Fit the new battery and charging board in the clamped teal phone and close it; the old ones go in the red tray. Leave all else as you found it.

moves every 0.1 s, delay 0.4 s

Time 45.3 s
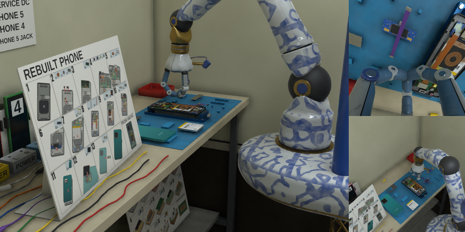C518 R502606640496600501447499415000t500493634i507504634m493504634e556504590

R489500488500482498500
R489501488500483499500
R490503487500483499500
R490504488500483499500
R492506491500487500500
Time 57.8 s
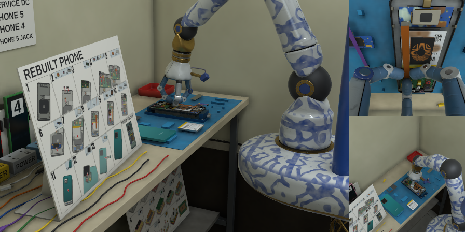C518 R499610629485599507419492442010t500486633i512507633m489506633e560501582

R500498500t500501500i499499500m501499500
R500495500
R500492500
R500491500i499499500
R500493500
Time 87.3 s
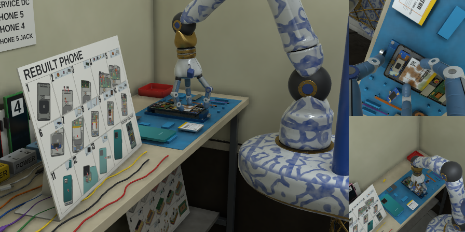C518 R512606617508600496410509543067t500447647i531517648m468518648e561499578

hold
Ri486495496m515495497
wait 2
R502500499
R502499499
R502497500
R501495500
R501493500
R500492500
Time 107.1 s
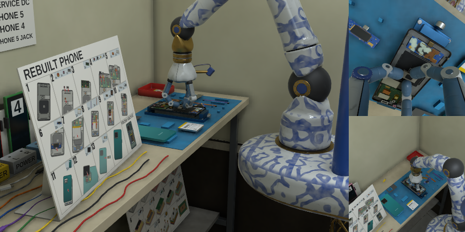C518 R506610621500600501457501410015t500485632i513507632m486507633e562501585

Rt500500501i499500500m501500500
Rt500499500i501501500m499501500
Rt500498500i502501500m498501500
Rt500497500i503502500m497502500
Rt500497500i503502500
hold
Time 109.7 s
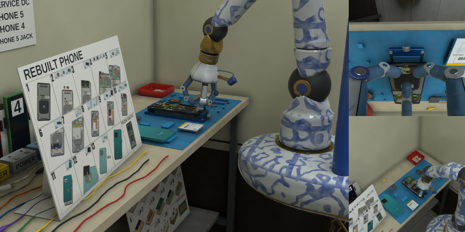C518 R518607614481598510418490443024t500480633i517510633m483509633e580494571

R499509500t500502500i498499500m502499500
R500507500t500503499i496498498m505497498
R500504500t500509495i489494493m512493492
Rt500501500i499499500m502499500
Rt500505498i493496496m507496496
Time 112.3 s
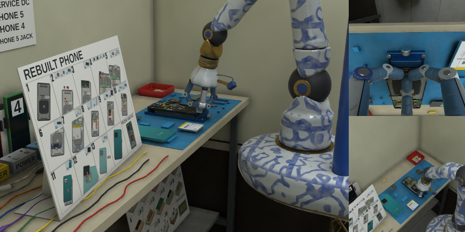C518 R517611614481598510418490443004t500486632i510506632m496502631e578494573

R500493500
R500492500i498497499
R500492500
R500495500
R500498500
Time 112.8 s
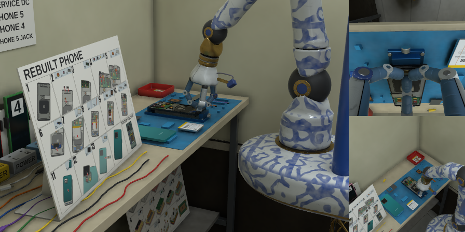C518 R517609614481598510418490443004t500486632i509506632m495503631e579494572

hold
hold
R497497506t500502500i497496498m501500499
R494494514500500501500
R490495524
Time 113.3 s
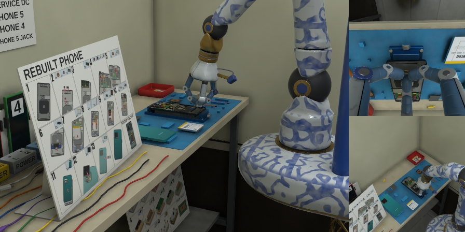C518 R517606614481598510418490443004t500486632i509506632m495502632e581494571

R486497532500500501500
R482498541
R480498546501500502500
R479499548
R478499549501500502500
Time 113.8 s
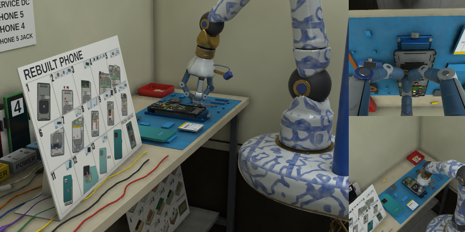C518 R514604622480598510418489443004t500486633i508506633m495502631e578494573

R478500549502500502500
R478500549502500503500t500503498i498496498
R478501549t500504498i497495498m503499499
R479502550501500502500
R479502549502500502500
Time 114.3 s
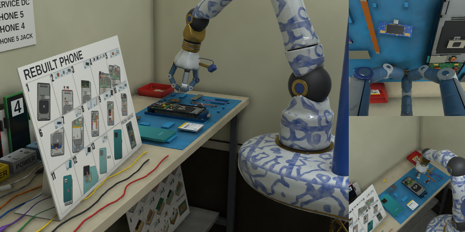C518 R504603647478597510419488443004t500485633i508506633m495502631e566500588

R479503548502501503500i497495497
R480504543
R483505537501500502500
R487506527
R491506518502500502500
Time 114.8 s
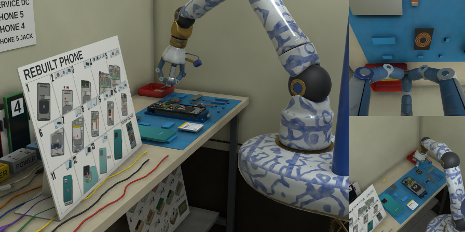C518 R493604674476596511419486443003t500486633i509506633m496502632e555512605

R496504509
R499501503
hold
hold
hold
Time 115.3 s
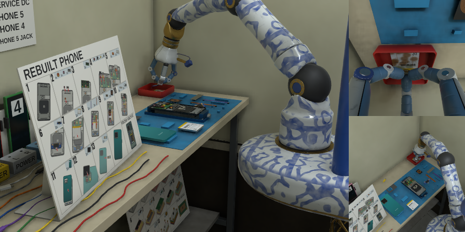C518 R486607689474596512420485442003t500486633i509506633m496502631e549526617

hold
R498505501
R496510502
R496514501
R499515500
R500512500
R500509500
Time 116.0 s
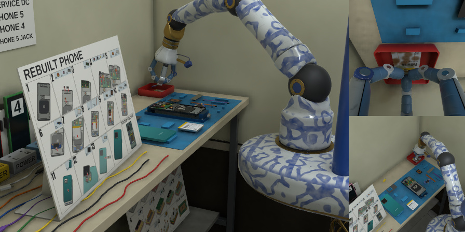C518 R486608690473595513420485442003t500486633i509506633m496502631e549527618

hold
hold
hold
R500500500
hold
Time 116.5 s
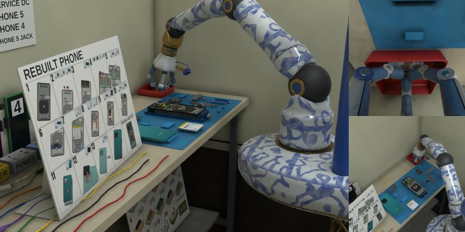C518 R484614690473595513420485442003t500486633i509506633m496502631e548530620

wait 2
Rt500502499i498496498m501500499
Rt500501500i500499500m501500500
Rt500499500i501500500m499500500
Rt500498500i502501500m498501500
Rt500497500i502501500m498502500
Rt500496500i503502500m497502500
Rt500491501i507504500m491506501
Rt500488500i509505499m486508501
Rt500488500
hold
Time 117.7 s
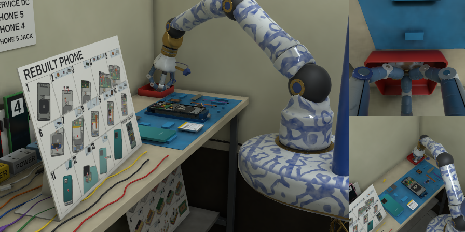C518 R484615690473595513420485442007t500484633i511507634m495503631e548530620

Rt500497501i502500500
Rt500494501m499501500
Rt500501500
Rt500501501
Rt500500501i497499498m503498498
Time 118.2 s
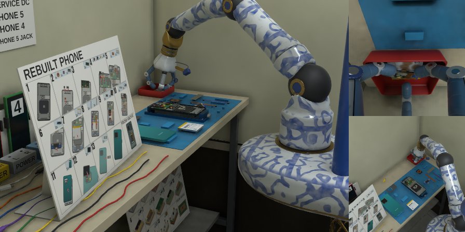C518 R484614690473595513420485442033t500471632i519511632m481511633e548530620

hold
R500498500t500502498
R500492500
R503486496499500500500m501500500
R509483487499501499500t500504501i503502502m497502502
R517485477499502498500
R523490468499503497500i503502502
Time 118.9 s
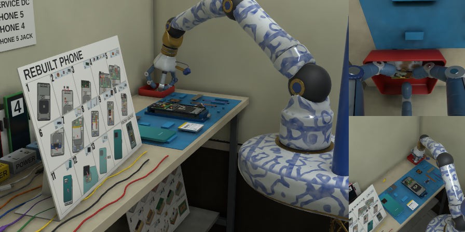C518 R485614690473595513420485442028t500472632i517509631m483509631e548530619

R528495463498503497500
R529497460498503496500
R530498459498503496500
R530500459497503496500
R530502461497503496500
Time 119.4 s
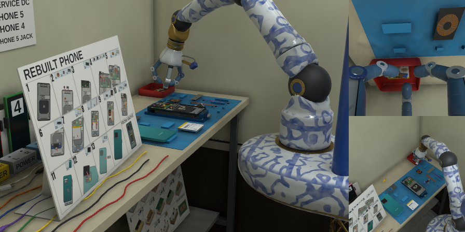C518 R492607679476596513417487446029t500476633i519511632m481511632e552519612

R528503462497503496500
R526504465498502496500
R522506470498502496500
R516507477
R511508486499501498500
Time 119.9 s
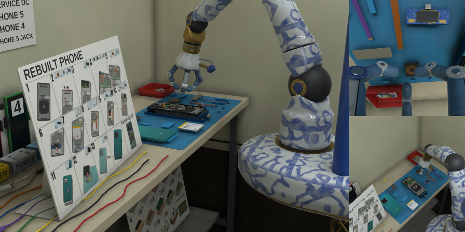C518 R508607657482598511414489451030t500477633i519511633m480511633e562505597

R506506493499501499500
R502504497
hold
R500500500
hold
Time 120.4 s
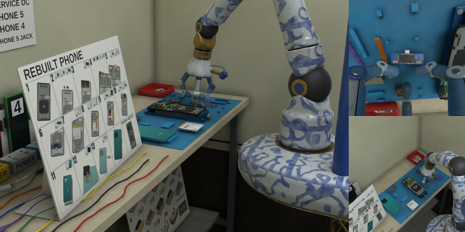C518 R517611644486599509412492454030t500477633i519511633m480511633e567500589

Rt500496500i504502500m496502500
R500501500t500493500i507504500m493504500
R500502500500500499500
R501503500
R500503500
R500503500
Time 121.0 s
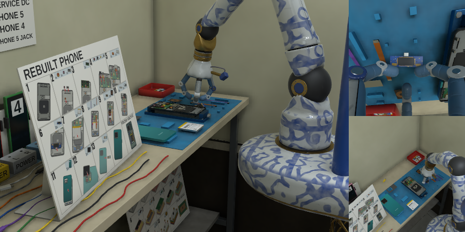C518 R517611644486599509412492454033t500475633i521512633m479512633e567500589

R500502500
R500502500
R500502500
R500503500
hold
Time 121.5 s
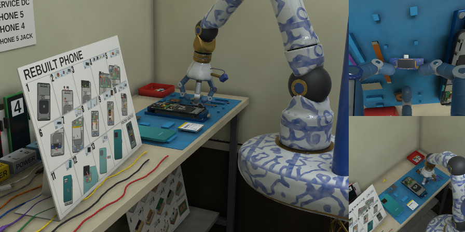C518 R517613644487599508411493454045t500469633i526515633m474515633e566501589

R500502500
R500502500
R500502500
hold
Ri498499500m502499499
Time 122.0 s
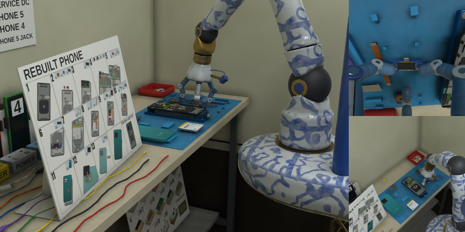C518 R517614644487599509411492454045t500469633i526515633m474515633e566501590

Rt500502499i495497498m506497497
Rt500505499i492495497m509495496
Rt500506498
R500501500t500504499i495497499m505497499
Rt500503500i497497500m501499501
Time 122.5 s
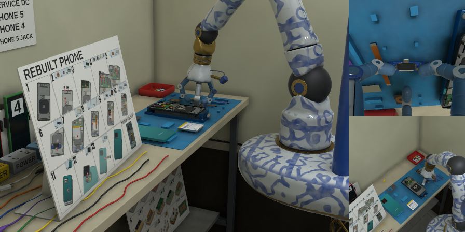C518 R517615644487599509411492454044t500470632i525515632m474515632e565501590

R500502500500501501500t500502500i498497500m499501502
hold
R500502500
hold
hold
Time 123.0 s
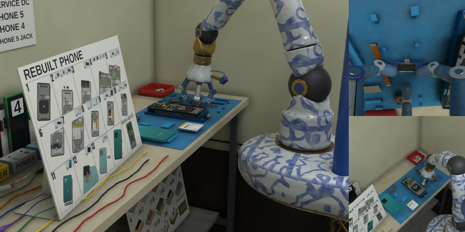C518 R517615644487599509411492454032t500473632i521514631m482510630e565501590

R500501500
R500500500
R500499500
R500498500
R500497500t500503500i498496499m500499500
R500494499
R500489497500499500500
R499485490500498500500
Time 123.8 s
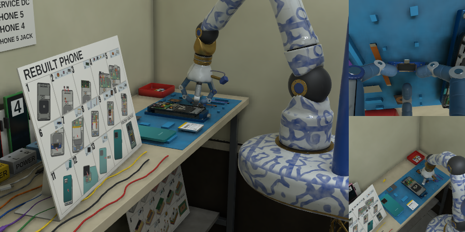C518 R518615644487599509411492455033t500473632i521513632m481511631e566501590

R497485478500497500500
R495487467500496500500
R494491459500494500500
R494496458500494500500
R495500463500495499500
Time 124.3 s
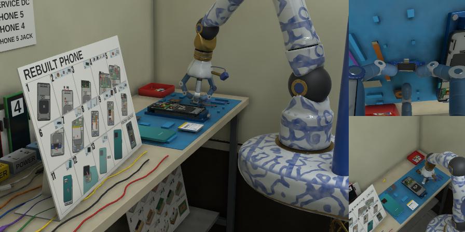C518 R517610642486599509412492454033t500473633i521513632m481510631e568499587

R496502471499496499500
R498504481499497500500
R499504489
hold
hold
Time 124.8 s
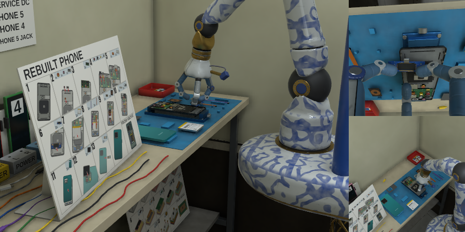C518 R514607622486599508416493446033t500473633i521513632m481510631e574496577

hold
R499504500499499500500
R499508499
R499507500500499500500
R500504500
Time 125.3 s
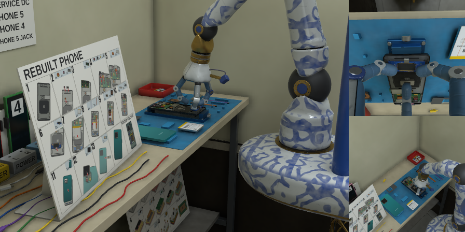C518 R513608616485599507418492443033t500473633i521513632m481510631e574495575

hold
R500503500
hold
Ri496496497m501500500
R500500500500500500500i496495497
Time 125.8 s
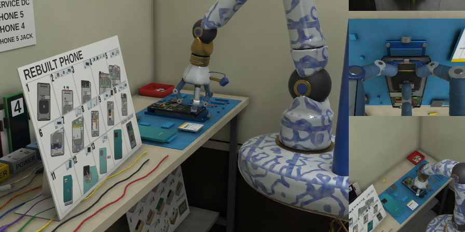C518 R513610616486599507419492442033t500473633i521513632m481510631e573496576

hold
hold
hold
R500500500500500500500
hold
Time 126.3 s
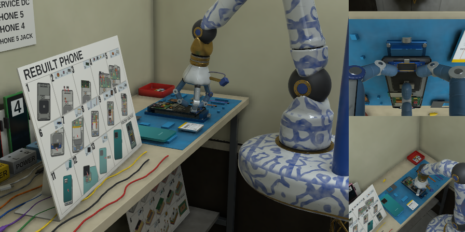C518 R513610616486599507419493442032t500473633i521513632m482510631e573496576

hold
hold
hold
Rt500501499i498498499
Rt500499500i501500500
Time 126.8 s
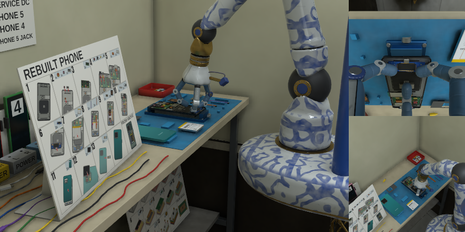C518 R513610616486599508419493442032t500473633i521513632m482510631e573496576

Rm499501500
Rt500498500i502501500m498501500
Rt500497500i502502500m497502500
Rt500496500i503502500m497502500
Rt500496500
Rt500496501
R499497501499498500500t500496501
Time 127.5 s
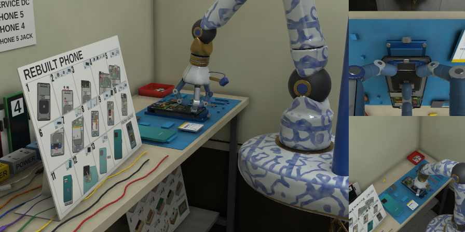C518 R513610616486599508419493442034t500472633i522514632m481511631e573496576

R497493502499495499500
R495492503499491498500t500501500m498501500
R492494504499487496500t500503499m497502501
R491496505499484495500
R491498505499483495500t500502500m498501502
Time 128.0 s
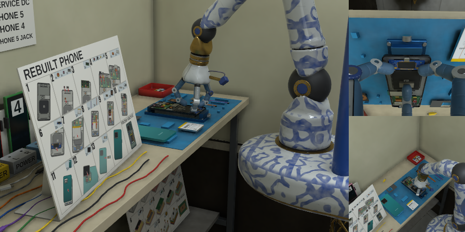C518 R513609616486599507420493441042t500467633i525515632m478513631e573496576

R491500505499483495500i501499500m498501501
R491501506499484495500t500501500
R492503505499485496500
R493505504499487497500
R496505502500492498500
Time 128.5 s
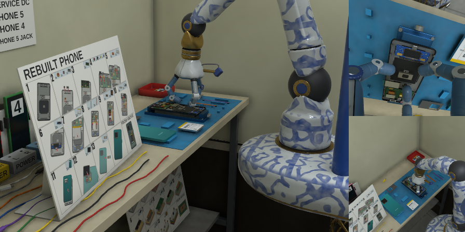C518 R509607619493600502438497421043t500470633i525515632m475514632e569497580

R498502501
R500500500500499500500
hold
hold
R500500500t500501500
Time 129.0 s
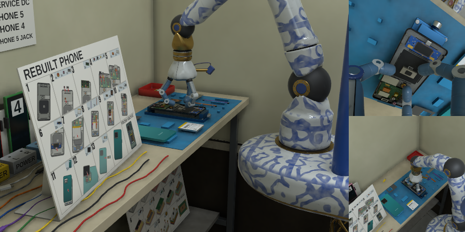C518 R506609621500600500457500410043t500470633i525514632m474515632e563500585

R500503500t500506500i496498500m504497500
R501506500501501500500
R501506500t500505500
R501504500t500503500i496498500m504498500
R500502500t500502500i496498500m504498500
Rt500502500
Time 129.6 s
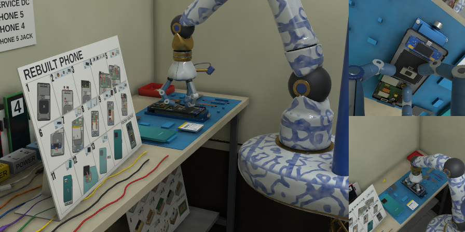C518 R506609621500600500457500410041t500472633i525514632m475515632e562501585

Rt500503498i495497497m506497497
Rt500501500i499500500m501500500
Rt500501499i498499499m502499499
Rt500500501i500500502m500500502
Rt500504501i497498501m503498501
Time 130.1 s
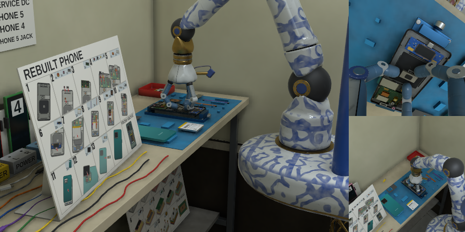C518 R506611621500600501456500410028t500478633i519511632m481511632e562501585

Rm503498501
Rt500505500i496498500m504497500
Rt500504500i496498500m503498500
Rt500501499i498499499m503499499
Rt500501499i498499498m503499498
hold
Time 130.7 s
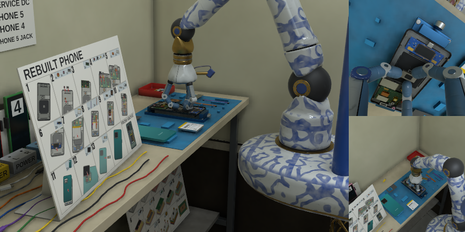C518 R506611621500600501456500410018t500483633i515509632m485508633e562501585

hold
hold
R500498500
R500496500i497499499
R501491500
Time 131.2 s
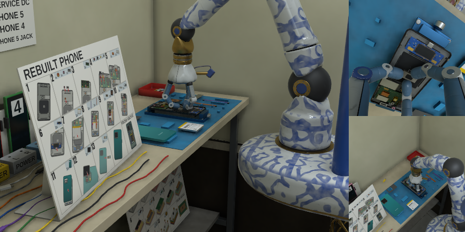C518 R506611621500600501456500410015t500484632i514508632m487507633e562501585

R504487499
R513487495
R520490491i497499498
R522494490
R521499491
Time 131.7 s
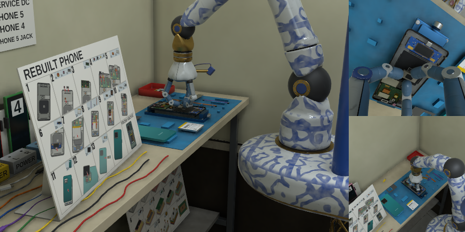C518 R506608621500600501456500410015t500484632i514508632m487507633e563500584

R515504494
R509505497
R504504499
hold
hold
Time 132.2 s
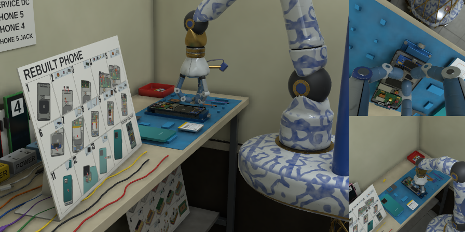C518 R516605616499600501456500410015t500484632i514508632m486507633e571496578

hold
R500505500502499498500
R499510500504499497500
R499509500503500498500
R500505500
hold
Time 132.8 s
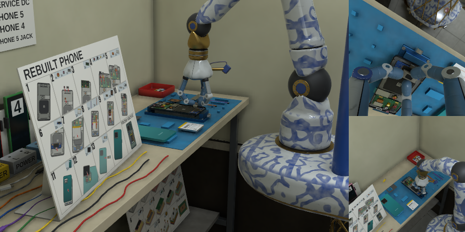C518 R518607616500600501456500410015t500484632i514508632m486507633e572496578

hold
hold
Rt500499500i498500499m502500499
Rt500499500i500499500m501500500
Ri501501500m499501500
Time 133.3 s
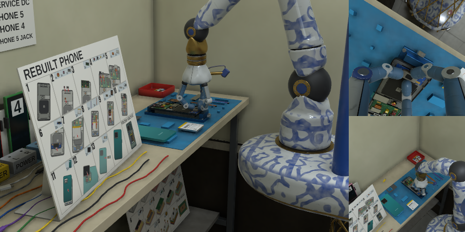C518 R517610616503600504457505410015t500484632i514508632m486507633e570497579

Rt500498500i502501500m498501500
Rt500497500i503502500m497501500
Rm497502500
hold
Rt500499500i501501500
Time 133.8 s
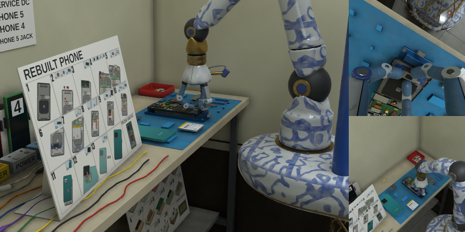C518 R517610616503600504457505410016t500484632i514508632m486508633e570497579

R500497499
R500492499
R499491498499500501500
R499495497497500502500
R499499498496500502500
R499501499
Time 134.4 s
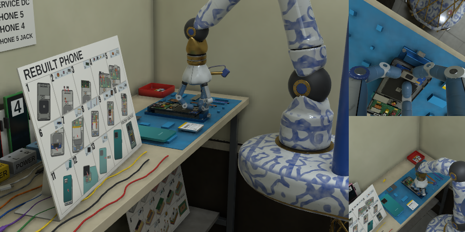C518 R518610616503600504457505410023t500480632i517510632m483510633e570497579

hold
hold
hold
Rt500505500i496498500m504498500
hold
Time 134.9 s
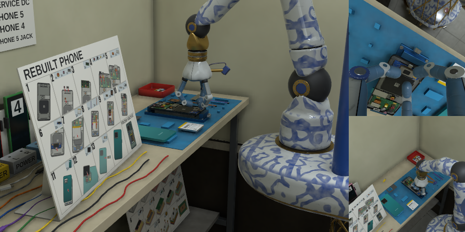C518 R517608615500600500457500410023t500480632i517510632m483510633e571496578

Ri496498500m504498500
Rt500504500i496497500m505497500
Ri496497500
Rt500504501i496497500m504498500
Rt500501499i497499498m503498498
Rt500507496i490495493m510494493
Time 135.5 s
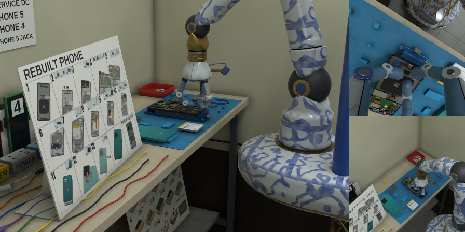C518 R517608614500600500457500410015t500485632i514508632m487508633e571496578

Rt500501499i498499499m502499499
Rt500506497i493496495m507496495
R500501500t500499502i502501503m498502502
R500504500
R501507499
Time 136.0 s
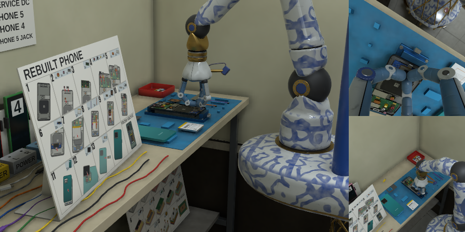C518 R517608614500600500457500410000t500491630i507504630m494503630e571496578

R501507499i501501501m499501501
R500506500
R500508500
R500508500
R500508500t500499502i501500502m499500502
R500506500t500500501i499499500m501499500
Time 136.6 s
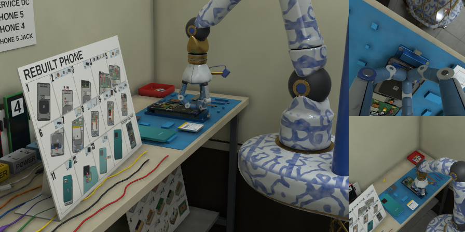C518 R517610614500600500457500410003t500491632i508505632m492505632e570497579

R500504500t500503499i495497497m504497497
R500501500t500506497i491495494m508495494
R500496500
R500494500m506496496
Rt500497502i502501502m497501503
hold
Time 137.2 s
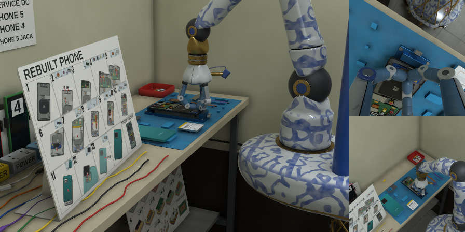C518 R517610614500600501457500410001t500491631i508505631m493505630e570497579

hold
Ri501501501
hold
R500498499500501500500t500496500i504503500m496502500
R500492497500504500500t500490500i509505500m491505500
